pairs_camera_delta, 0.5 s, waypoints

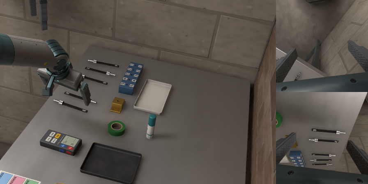R -232 7 1292, 1 42 91, -92 -35 18, 128. L -419 -305 1616, -10 80 59, -50 -55 67, 128. Camera 919, 9 -80 -59

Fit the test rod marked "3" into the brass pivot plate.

R: position x=-17 y=-10 z=+41 rotation rx=-2.4 ry=-21.1 rz=-28.6 | L: position x=+0 y=+0 z=+0 rotation rx=+0.0 ry=+0.0 rz=-0.1
